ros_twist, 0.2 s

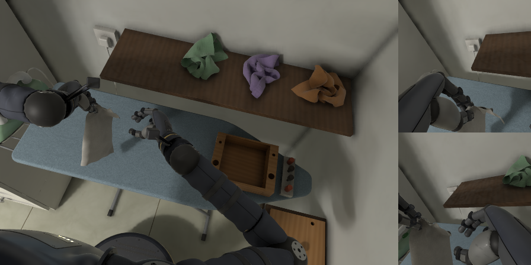R 459 -34 1154, 1 83 -56, 100 2 5, 25, tips 15 27 124, 24 67 125, 6 67 125, -10 40 66, -21 39 59. L 472 91 1184, 20 -23 -95, -76 -64 0, 0, tips 15 -34 125, 23 -48 125, 7 -46 125, -10 -43 56, -22 -42 51. Base. Camera 120 -253 1833, 47 5 -88, 22 -97 7

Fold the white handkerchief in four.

right_twist: {linear: {x: 0.013, y: 0.059, z: 0.017}, angular: {x: 0.06, y: -0.08, z: -0.58}}
right_gripper: {position: 0.025}
right_thumb: {thumb_x: 0.000, thumb_y: 0.000, thumb_z: 0.000}
right_index: {index_x: 0.000, index_y: 0.000, index_z: 0.000}
right_middle: {middle_x: 0.000, middle_y: 0.000, middle_z: 0.000}
right_ring: {ring_x: 0.000, ring_y: 0.000, ring_z: 0.000}
right_little: {little_x: 0.000, little_y: 0.000, little_z: 0.000}
left_twist: {linear: {x: 0.000, y: 0.000, z: 0.000}, angular: {x: 0.00, y: 0.00, z: 0.00}}
left_gripper: {position: 0.000}
left_thumb: {thumb_x: 0.000, thumb_y: 0.000, thumb_z: 0.000}
left_index: {index_x: 0.000, index_y: 0.000, index_z: 0.000}
left_middle: {middle_x: 0.000, middle_y: 0.000, middle_z: 0.000}
left_ring: {ring_x: 0.000, ring_y: 0.000, ring_z: 0.000}
left_little: {little_x: 0.000, little_y: 0.000, little_z: 0.000}
cmd_vel: {linear: {x: 0.000, y: 0.000}, angular: {z: 0.00}}
